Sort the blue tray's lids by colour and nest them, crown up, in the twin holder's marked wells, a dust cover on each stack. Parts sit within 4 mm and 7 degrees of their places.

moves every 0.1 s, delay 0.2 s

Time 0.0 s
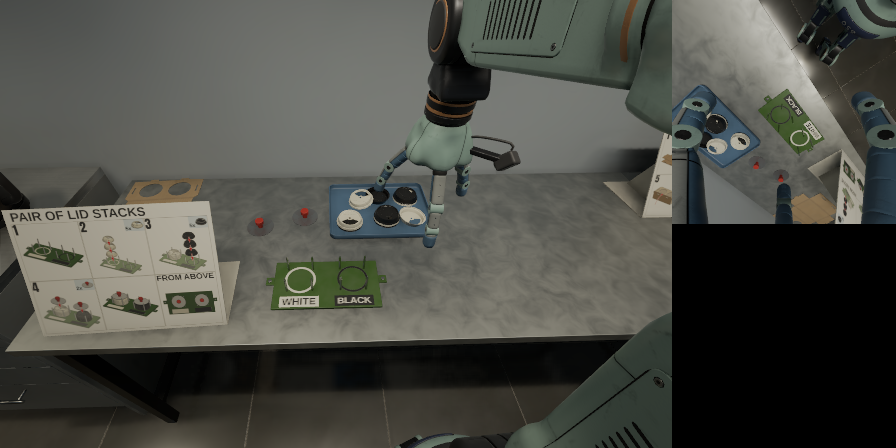C545 R536582348500600501409500458142t500418647i571541647m429541647e542508262

hold
B503501495
B512502483
B524504467
B534506452
B542507442
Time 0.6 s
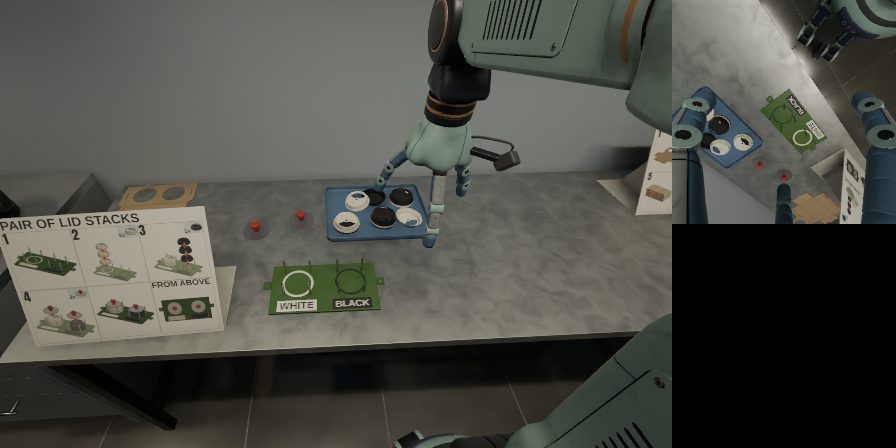C545 R536581348500600501409500458142t500418647i571541647m429541647e541508263

B547507435
B548507432
B546507435
B541506442
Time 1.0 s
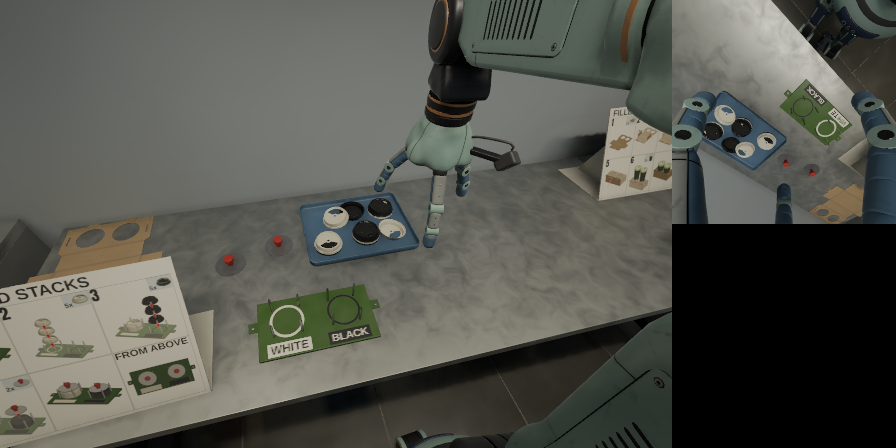C545 R536582348500600501409500458142t500418647i571541647m429541647e544508260

B533505453
B523504466
B512502483
hold
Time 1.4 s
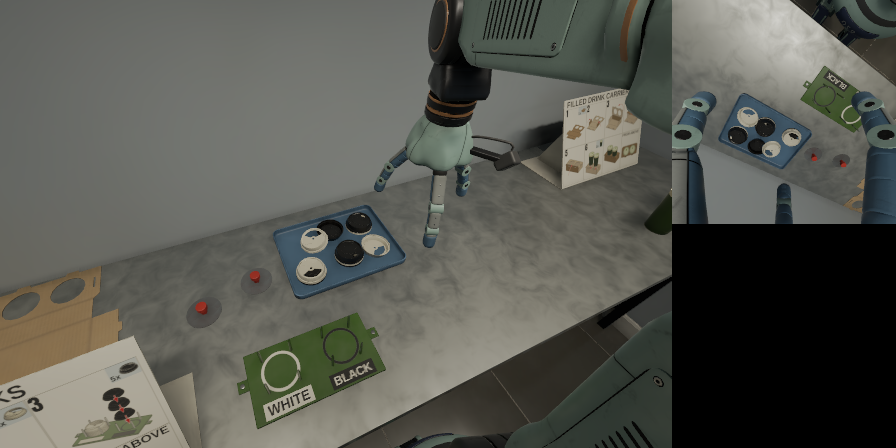C545 R536582348500600500409500458142t500418647i571541647m429541647e543508261

hold
hold
hold
hold
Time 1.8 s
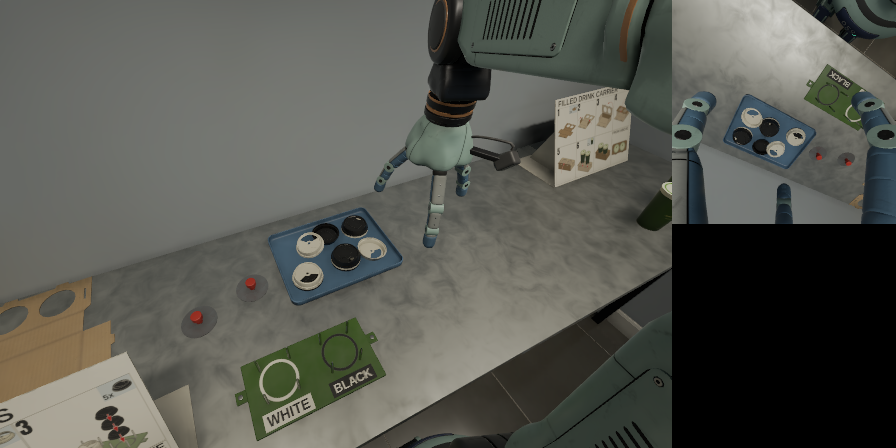C545 R536582348500600501409500458142t500418647i571541647m429541647e542508262

hold
hold
R488515511500506500500t500501500i499500500m501500500
R475531523500512500500t500506502i492496503m508496503
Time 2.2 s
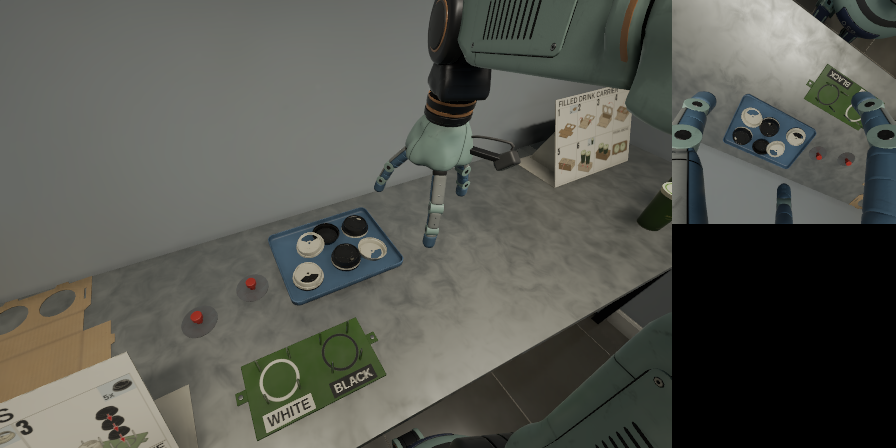C545 R536582348500600501409500458142t500418647i571541647m429541647e542508262

R470538529500514500500t500504500i496498500m504498500
R471537529500514500500t500507502i492495503m508495503
R471536527500514500500t500501499i500500498m500500498
R471536527501514501500t500502501i497498501m503498501
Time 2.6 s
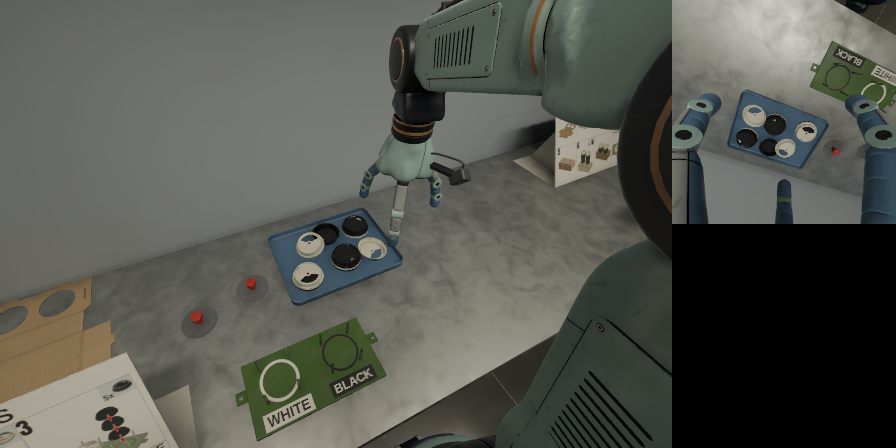C545 R523598361501600500402501478132t500425648i564537649m436537649e540510277

R471536528501514501500t500511502i486492503m514492503
R471536527500514501500t500503499i499499499m501499499
R471537528501514500500
R473534526501513500500t500498498i505503497m495503497
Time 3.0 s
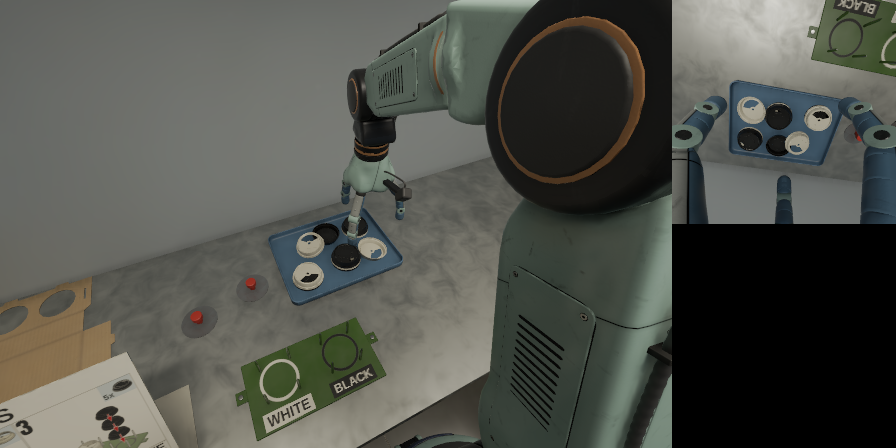C545 R512612371500600499400500497116t500432649i556533650m444533650e534517294

R483521516501508501500t500504500i496498500m504498500
R494507505501503501500t500515502i482490502m518490502
R500500500t500499499i501501499m499501499
hold
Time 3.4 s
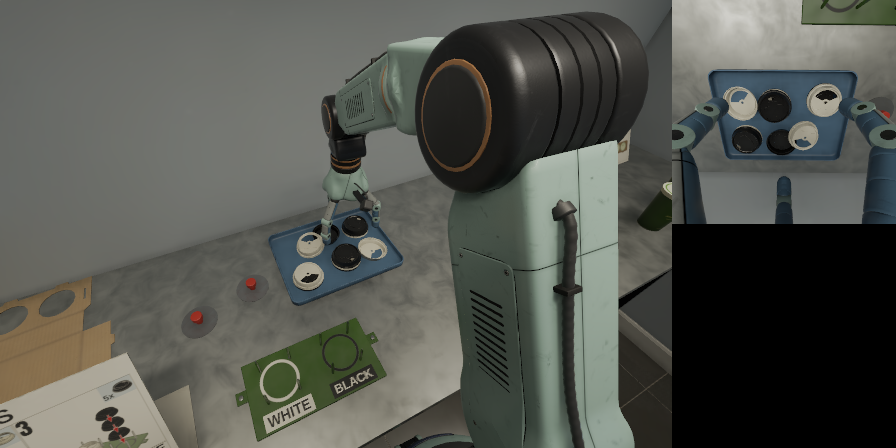C545 R505622378500600500400500509112t500435648i555532649m445532649e530522303

R499502501t500495499i506503498m494503498
R490512507502500499500t500504501i494496500m506496500
R480524513504500497500t500505500i498498500m502498500
R475529516505500496500t500505499i498499499m502499499
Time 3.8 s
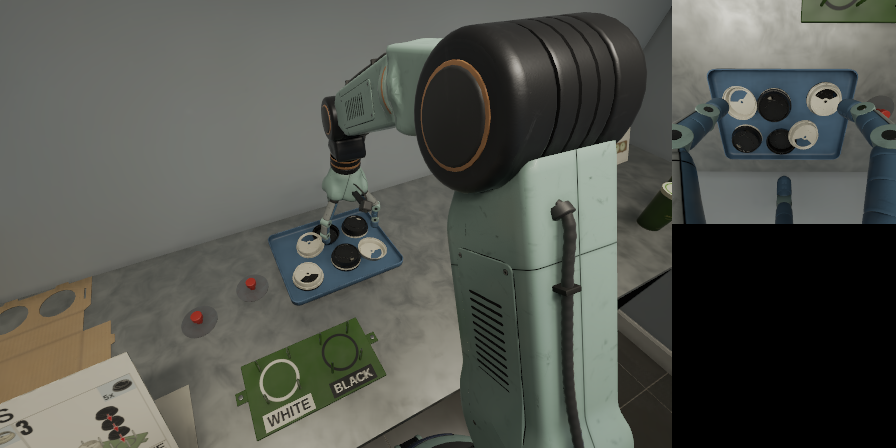C545 R503624379501600501400501509116t500433647i556533647m444533647e528523305

R476529516506500497500t500507499i494496500m506496500
R476528516506500497500t500502499i498499499m502499499
R477528515506500497500t500507500i496498500m504498500
R476530516506500497500t500502500i496498500m504498500
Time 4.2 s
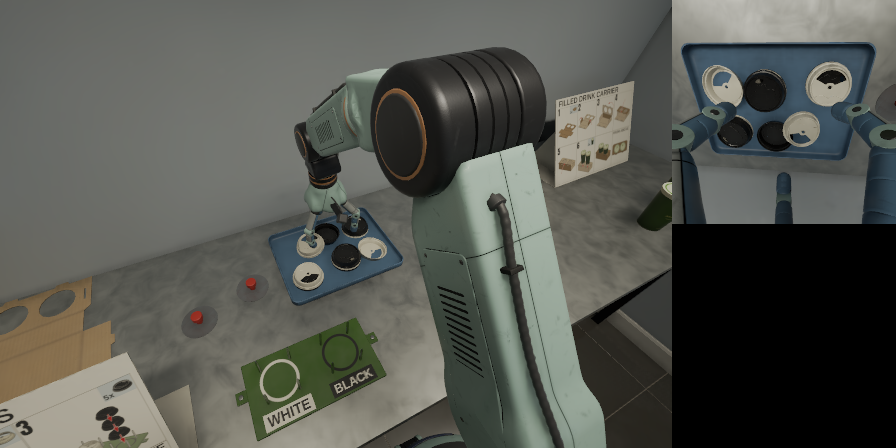C545 R493636387506599509401505510103t500440646i551529647m449529647e521531313

R475530516505500497500t500507500
R476529516505500497500t500507500i496498500m504498500
R477527514506500497500t500502500i496498500m504498500
R487516508t500500501i496498500m504498500
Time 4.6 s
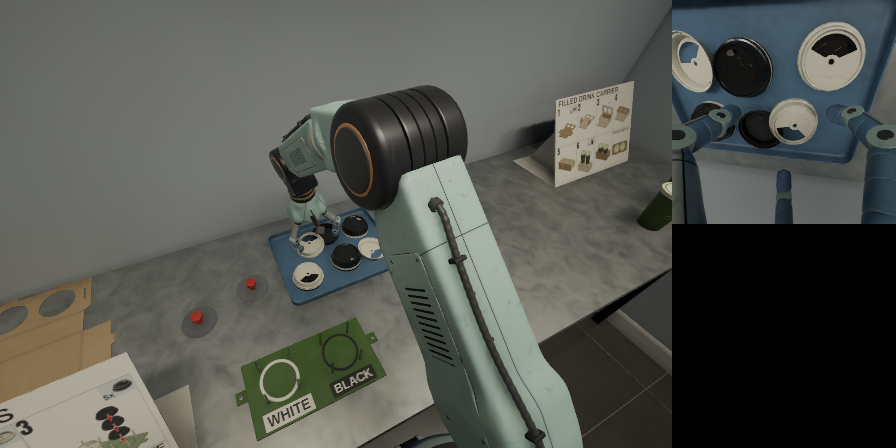C545 R482649394511598516401510510093t500447646i547527647m453527647e512542320

R496505503t500501500i497498500m503498500
Rt500503500
Ri495497500m505497500
R500501500t500501500i499500500m501500500
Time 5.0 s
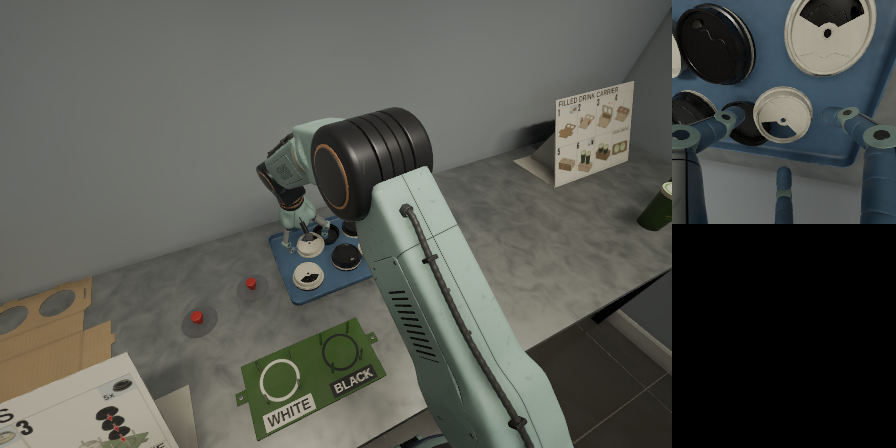C545 R479653396513597519401511511086t500448647i544525647m456525647e509546322

R501508501499500498500t500501500
R502514501498500496500i499500500m501500500
R502517502t500504499i495496499m506496499
R502516502t500505500i496497500m504497500
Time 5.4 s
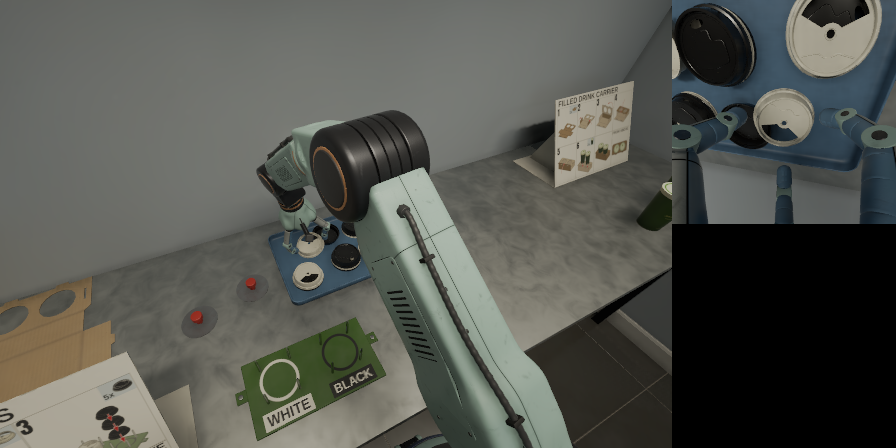C545 R479657397516597517402514510082t500450647i542524647m458524647e508549323

R502512502t500511500i496497500m504497500
R502507502t500505500i496498500m504498500
R501503501t500505500i496498500m504498500
R500501500t500501500i499499500m501499500
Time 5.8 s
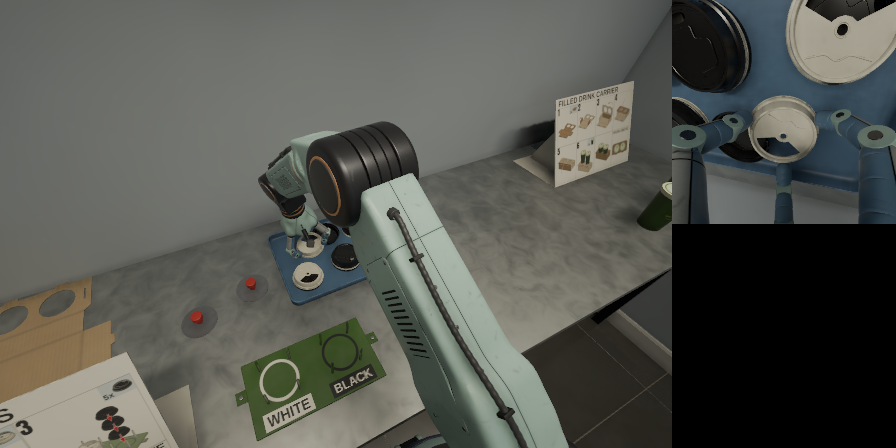C545 R480662397516597517402514510068t500459646i537521647m463521647e507552325

Rt500505499i495497499m505497499
Rt500508499i491495498m510494498
Rt500509498i489494497m512493497
R500499500
R500496499i490494498
R499484498499500501500
R498472494498500501500
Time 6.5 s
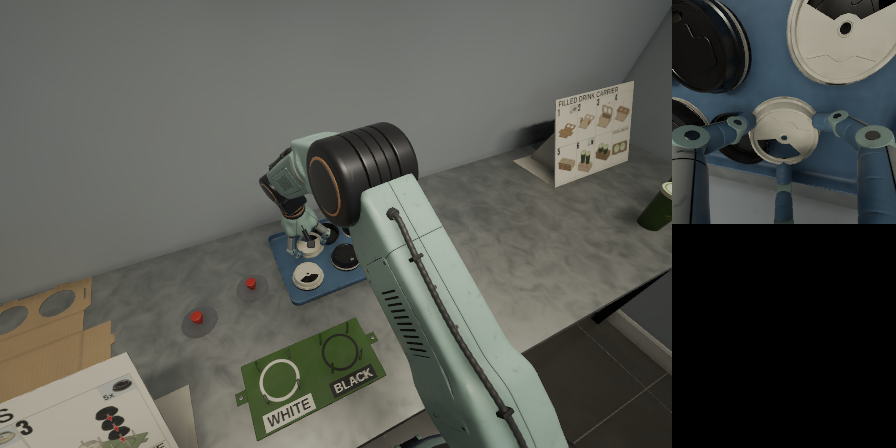C545 R480661397516597517402514510065t500460646i535520646m465520646e507551325

R497474480498500502500
R496483464497500502500
R495489454497500502500
R495493450497500502500
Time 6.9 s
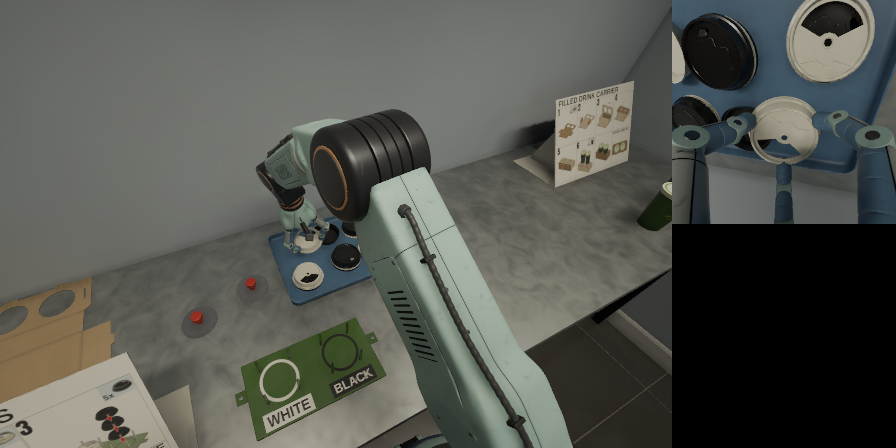C545 R479652391514598515401512510065t500460646i535520646m465520646e509542318

R495495449497500503500
R495495449497500503500
R495494449496500502500
R495494450496500502500
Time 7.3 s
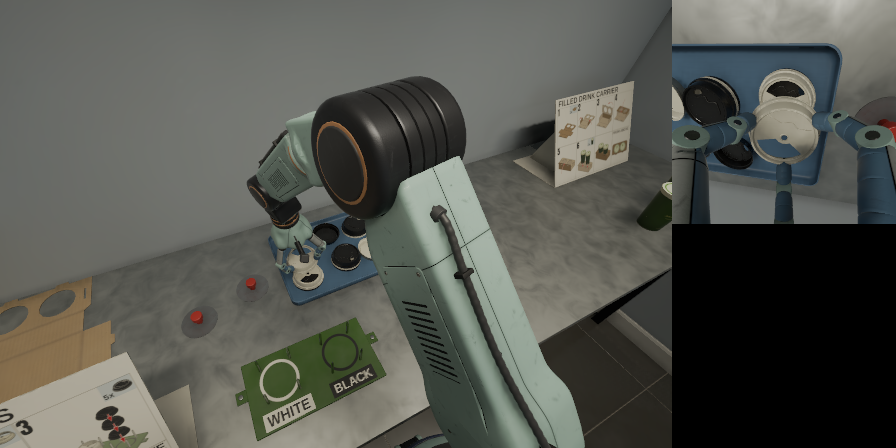C545 R477649369510599512401509509065t500460646i535520646m465520646e511531307

R494495451497500502500
R495495449496500502500
R494494446496500503500
R494494444496500503500
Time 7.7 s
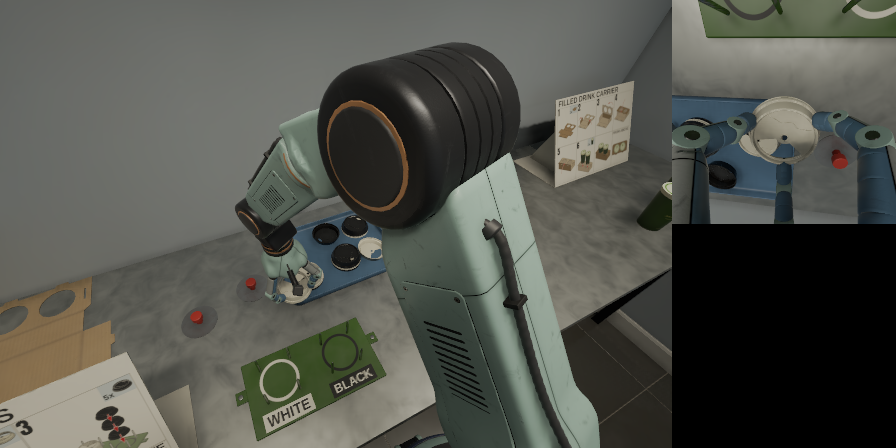C545 R474647347507599508401506509065t500460646i535520646m465520646e514523296

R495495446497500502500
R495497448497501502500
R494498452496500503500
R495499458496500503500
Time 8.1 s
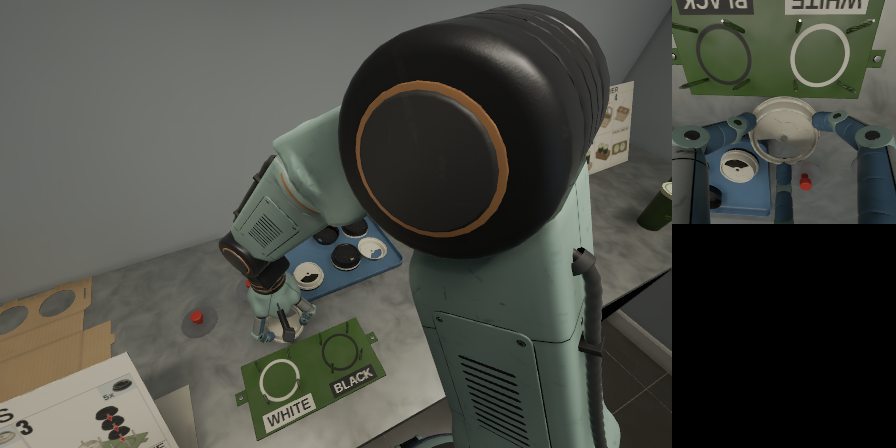C545 R472644323503600504400503509065t500460646i535520646m465520646e518517286

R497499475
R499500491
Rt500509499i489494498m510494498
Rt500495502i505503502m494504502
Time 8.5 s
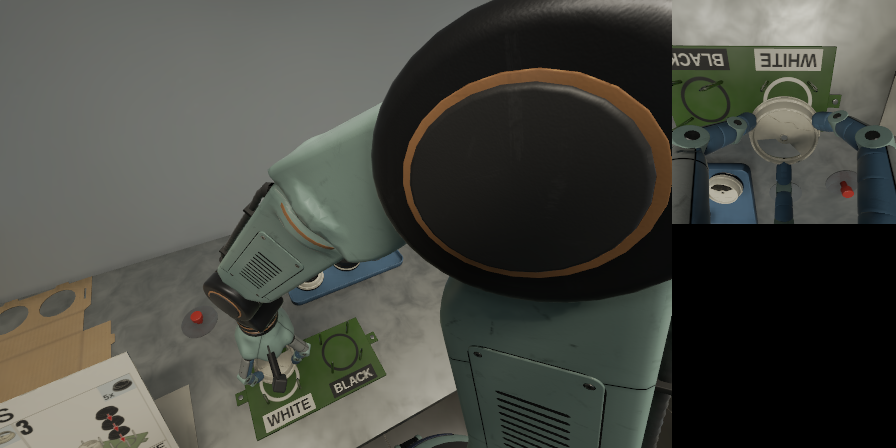C545 R470644309500600501400500509052t500466645i529517645m471516645e520515282

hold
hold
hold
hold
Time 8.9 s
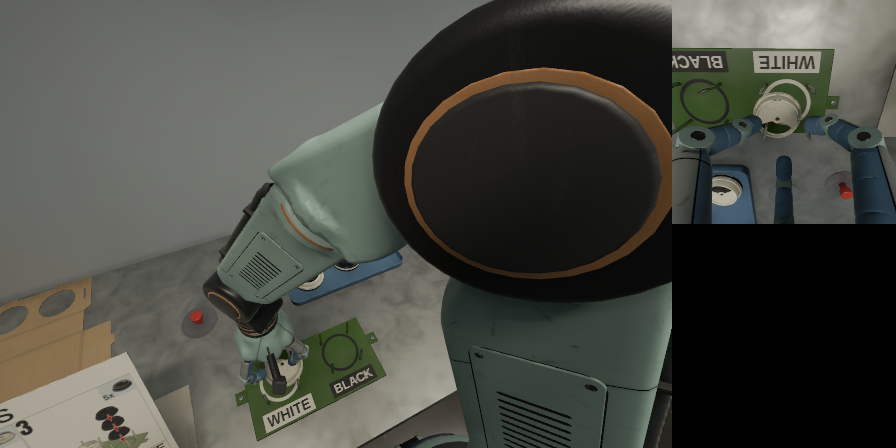C545 R470644309500600500400500509057t500463647i531518647m468518646e520515282

Ri501501500
Rt500498500i503502500m498501500
R500501502t500496500i504503500m496502500
R500502505t500498500i502501500m498501500
R500503507t500494500i505503500m494503500
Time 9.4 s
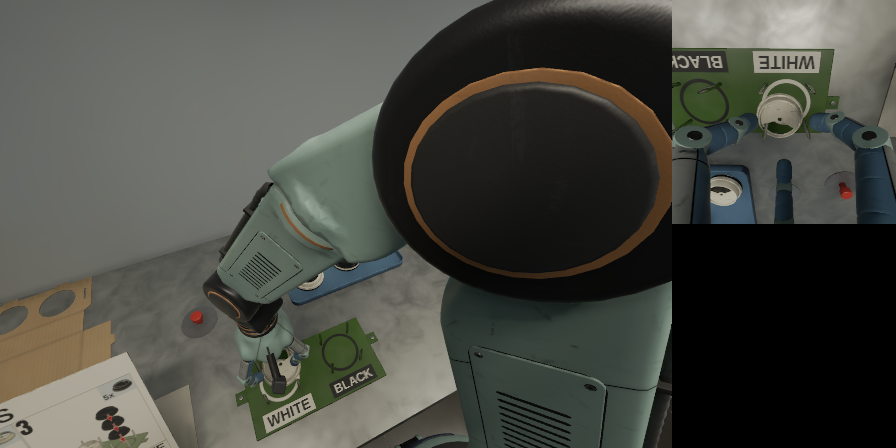C545 R470644309500600500400500509063t500460647i534520647m466520646e519515282

R500504507t500498500i502501500m498501500
R500504507t500492500i507504500m492504500
R500504507
R500503505i505503500
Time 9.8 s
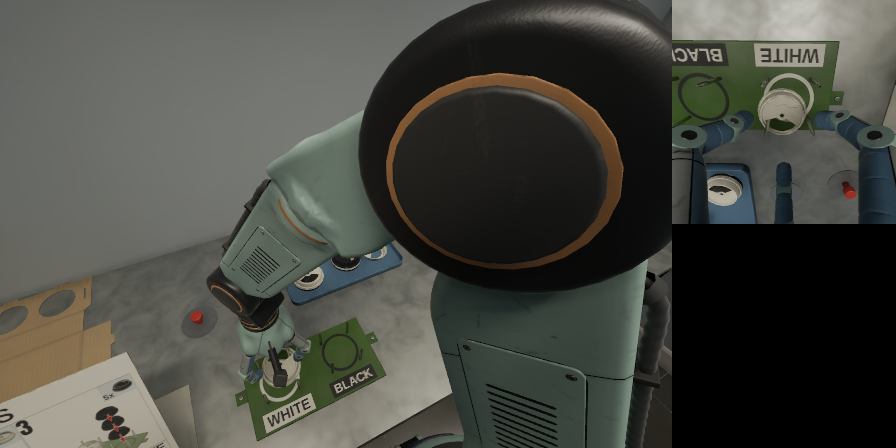C545 R470646312500600500400500509073t500455647i538522647m462522646e518516284

R500501502t500498500
hold
hold
R500510500
R500520500i499500500m501500501
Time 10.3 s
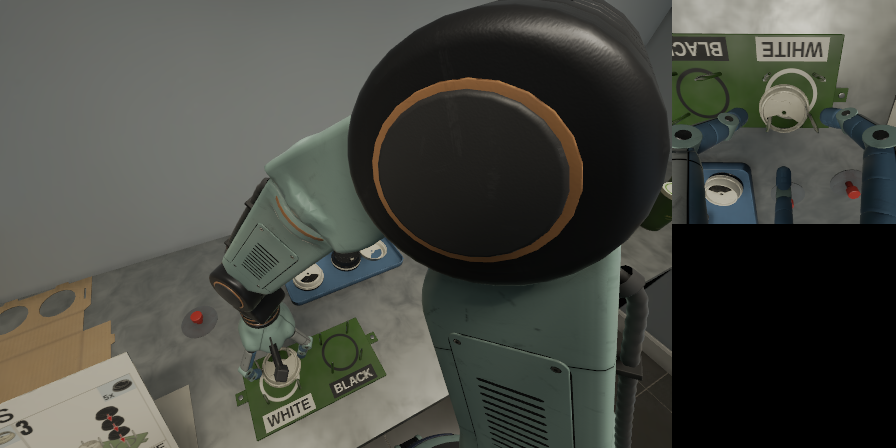C545 R470646313500600500400500509083t500450647i543525647m457525646e518517284

R500524500t500501500
R500524500i499499500m501500500
R501524500t500505499i495497499m506497499
R501523500t500505500i496497500m504498500
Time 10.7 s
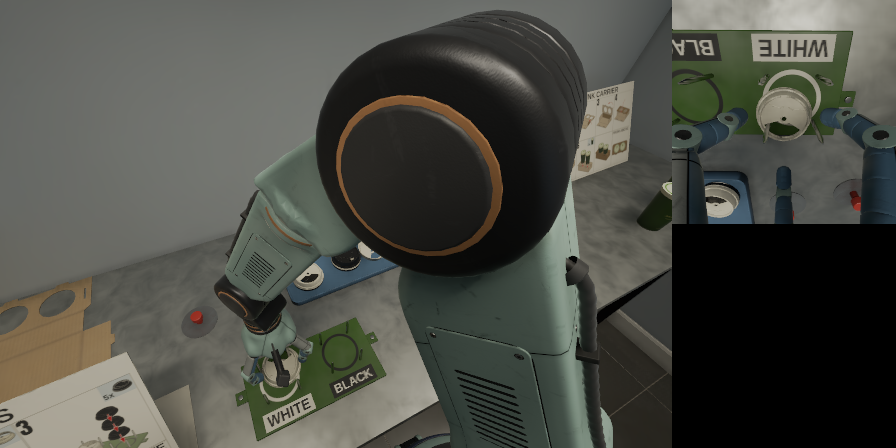C545 R470655313500600500400500509083t500451647i543525647m457525647e511521289

R500516500t500501500i499499500m501499500
R499508500t500505500i494497500m506497500
R500503499500500500500i496498500m504498500
Rt500505500i496498500m504497500
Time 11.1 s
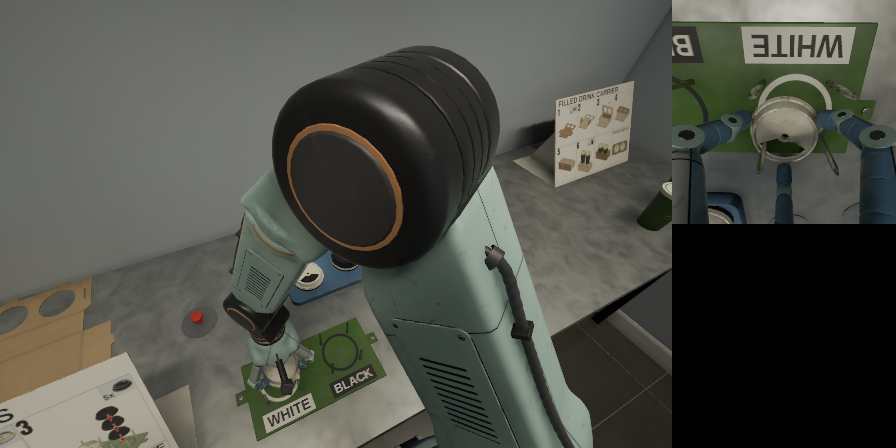C545 R470663313500600500400500509073t500455646i538522646m461522646e507525292

R500500500t500500501i500499500m500499500
Rt500503499i495497499m505497499
Rt500507498i491495498m509495498
R500499500t500510498i488493497m512493497
R500497500i489494498
R500490500t500508499
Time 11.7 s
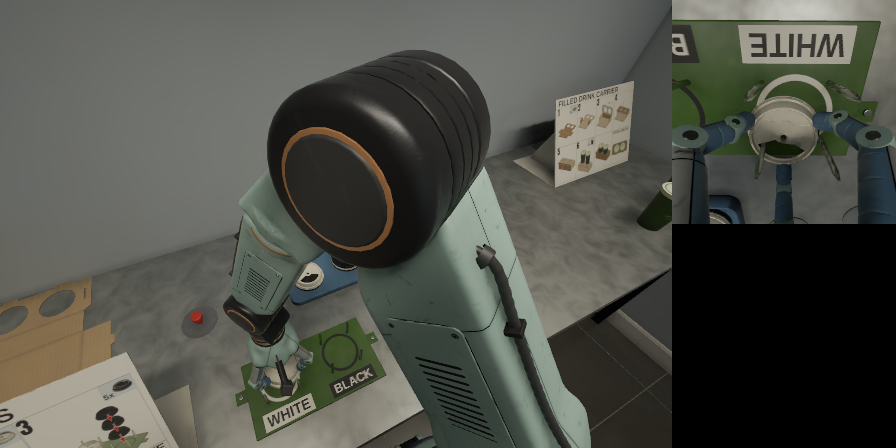C545 R470663313500600500400500509065t500459646i535520646m465520646e507525292

R500483500
R500480500m511494498
R500480500
R500481500
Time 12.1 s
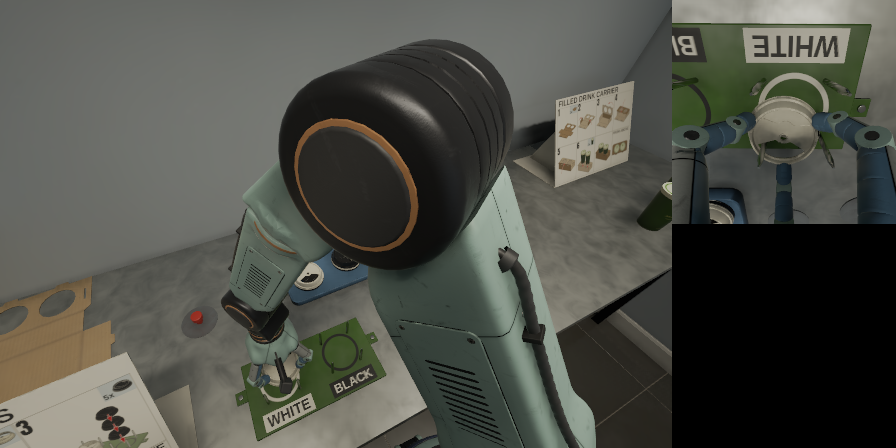C545 R470658313500600500400500509065t500459646i535520646m465520646e511521289

R500481501
R500480501
R500481498
R499482491
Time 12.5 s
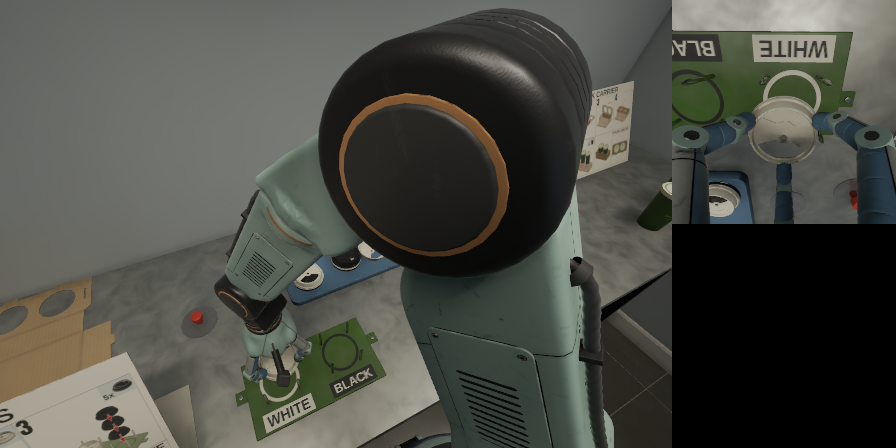C545 R470649314500600500400500509065t500459646i535520646m465520646e516518285

R498487484
R498501485
R499515490
R499525496
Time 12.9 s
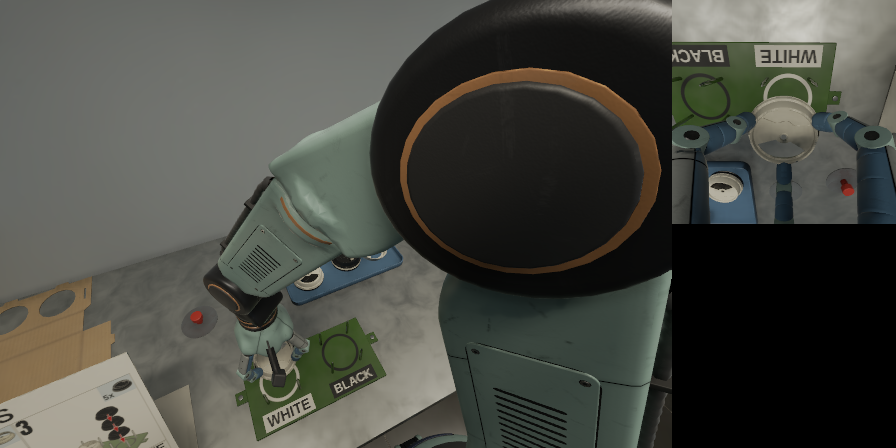C545 R470644308500600500400500509065t500459646i535520646m465520646e519515282

R500529499
R500531500
R500530500
R500523500
